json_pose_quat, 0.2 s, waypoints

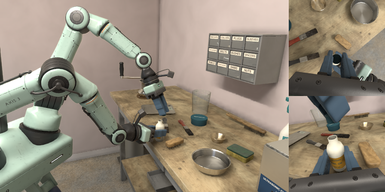R 344 373 44, 46 86 -24, 88 -47 0, 37. L 357 375 137, 44 -2 -90, -5 -100 0, 23. Camera 642 -425 467, -40 86 -30, 91 42 0
{"right": {"position": [0.344, 0.373, 0.044], "rotation": [0.316, -0.675, -0.405, -0.529], "gripper": 0.037}, "left": {"position": [0.357, 0.375, 0.137], "rotation": [0.007, 0.974, -0.022, 0.225], "gripper": 0.023}}

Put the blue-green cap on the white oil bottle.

{"right": {"position": [0.344, 0.372, 0.044], "rotation": [0.317, -0.675, -0.405, -0.529], "gripper": 0.032}, "left": {"position": [0.345, 0.373, 0.124], "rotation": [0.008, 0.974, -0.025, 0.225], "gripper": 0.020}}
